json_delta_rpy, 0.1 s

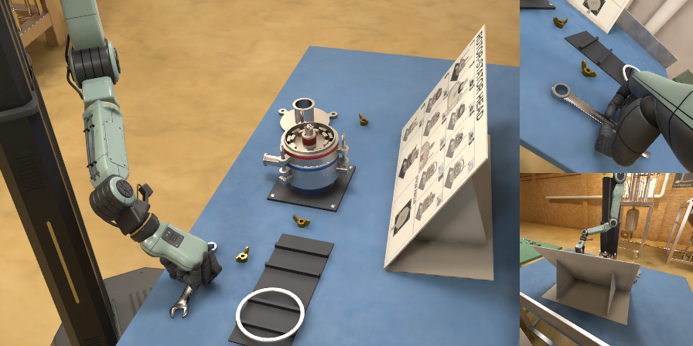R 156 -413 -1, 4 -3 -100, 80 -60 5, 4, tips 22 39 128, 24 70 130, 8 53 80, -14 50 72. Base. Camera 57 -1491 1110, 19 76 -62, 95 -31 -9

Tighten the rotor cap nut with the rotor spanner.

{"arm": {"position": {"x": 0.2, "y": -0.3, "z": 2.6}, "grip": 0.00, "index": {"index_x": 0.0, "index_y": -1.0, "index_z": 0.1}}}
